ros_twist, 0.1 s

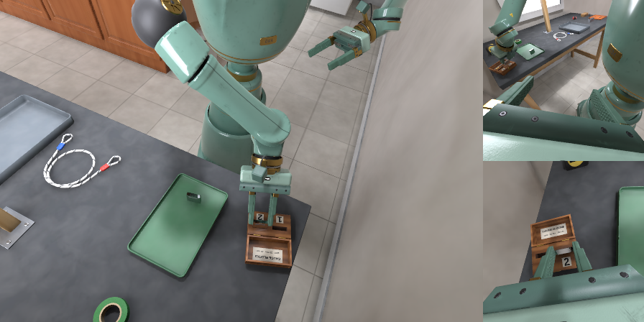R 619 -255 53, 59 -29 -75, -49 -87 -4, 34. L 290 103 190, -4 -90 -43, -94 18 -29, 110. Camera 796 -444 624, -49 31 -81, 43 90 9

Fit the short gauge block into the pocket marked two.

right_twist: {linear: {x: 0.011, y: -0.006, z: 0.002}, angular: {x: 0.16, y: 0.34, z: -0.01}}
right_gripper: {position: 0.025}
left_twist: {linear: {x: 0.000, y: 0.000, z: 0.000}, angular: {x: 0.00, y: 0.00, z: 0.00}}
left_gripper: {position: 0.110}
